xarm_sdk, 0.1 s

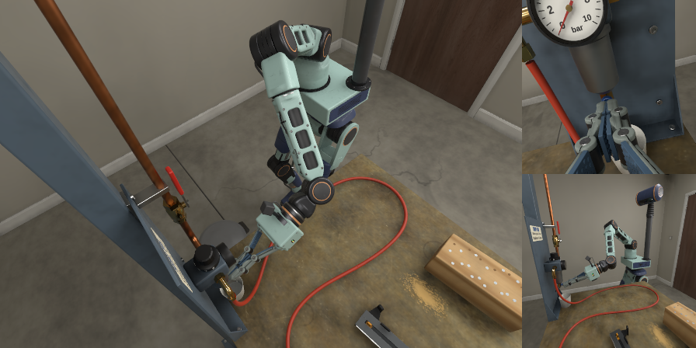R 657 420 139, 94 1 -35, 1 -100 0, 0. Camera 705 689 851, -30 -52 -80, -80 60 -9
arm.set_servo_cartesian([657.1, 420.0, 138.9, -179.6, -69.7, 0.3])
arm.set_gripper_position(0)

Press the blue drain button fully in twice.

arm.set_servo_cartesian([634.7, 420.6, 142.9, -179.7, -69.7, 0.4])
arm.set_gripper_position(246)
